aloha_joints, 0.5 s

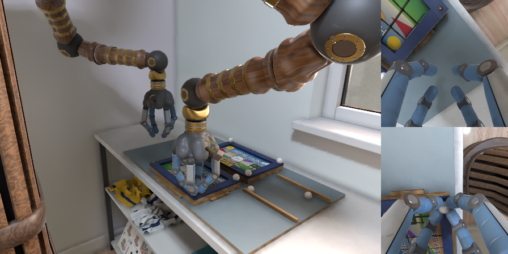R joints 49 64 -135 122 42 -72 -39, 377 -136 69, 0 0 -100, -65 76 0, 15, tips 0 -18 178, 17 0 178, 0 17 178, -17 0 178. L joints 71 56 -120 121 46 -86 61, 462 228 125, 0 0 -100, -100 0 0, 44, tips 0 32 179, 32 0 179, 0 -32 179, -31 0 178. Torso joints 534. Base. Camera -50 -713 488, 55 78 -31, 82 -58 0
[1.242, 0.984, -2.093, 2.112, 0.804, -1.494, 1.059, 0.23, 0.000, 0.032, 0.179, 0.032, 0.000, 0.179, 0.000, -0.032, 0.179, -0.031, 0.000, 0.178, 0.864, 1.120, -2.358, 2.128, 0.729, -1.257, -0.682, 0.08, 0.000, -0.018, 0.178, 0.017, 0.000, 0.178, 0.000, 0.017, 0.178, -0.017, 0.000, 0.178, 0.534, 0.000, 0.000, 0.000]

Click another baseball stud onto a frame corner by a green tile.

[1.242, 0.984, -2.093, 2.112, 0.804, -1.494, 1.059, 0.23, 0.000, 0.032, 0.179, 0.032, 0.000, 0.179, 0.000, -0.032, 0.179, -0.032, 0.000, 0.178, 0.863, 1.113, -2.365, 2.113, 0.722, -1.248, -0.684, 0.00, 0.000, -0.004, 0.169, -0.003, -0.002, 0.166, 0.000, -0.002, 0.166, 0.002, 0.001, 0.166, 0.534, 0.000, 0.000, 0.000]
